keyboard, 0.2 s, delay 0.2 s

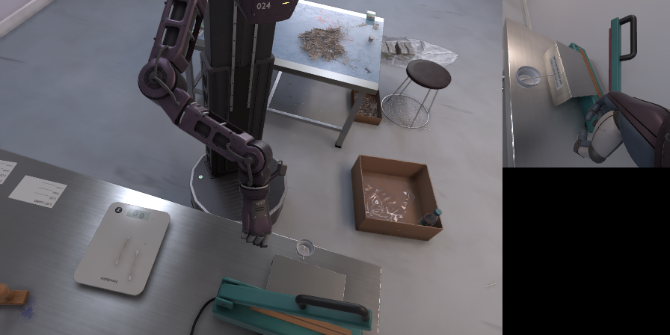R 63 702 313, -16 99 -6, 30 -1 -95, 8, tips 15 25 90, 15 54 92, 5 36 62, -8 34 56, -18 33 50. Camera 1650, 6 81 59, 100 -8 0

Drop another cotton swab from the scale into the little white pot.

> a34 f2 w4 e8 l3 x1
